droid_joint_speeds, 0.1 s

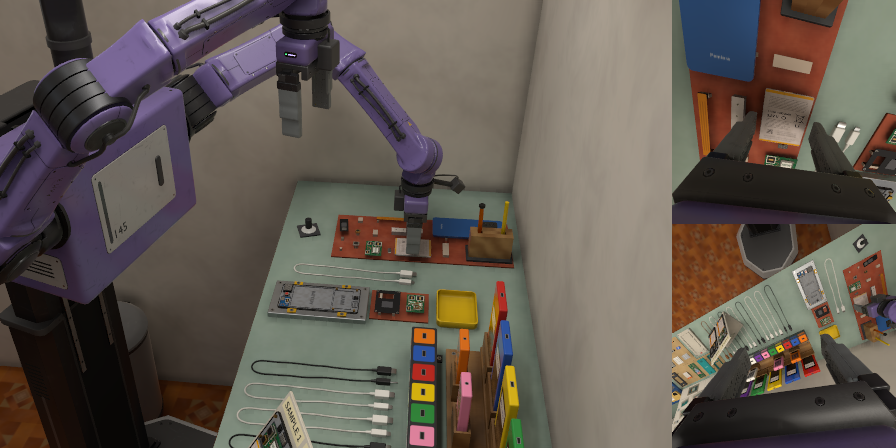R joints 143 -2 76 58 93 134 -169, 420 60 493, 0 0 -100, 0 100 0, 94. L joints 129 53 14 92 -46 -58 -134, 490 439 39, -1 -1 -100, 30 -95 0, 71. Torso joints 748. Base. Camera 837 -819 955, -32 76 -56, 92 39 0

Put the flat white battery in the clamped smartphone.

[-0.01, -0.01, -0.01, -0.02, 0.00, 0.01, -0.02, 0.00, -0.06, -0.02, 0.04, -0.05, 0.04, -0.02, -0.04, 0.25, 0.000, 0.000, 0.000, 0.00]
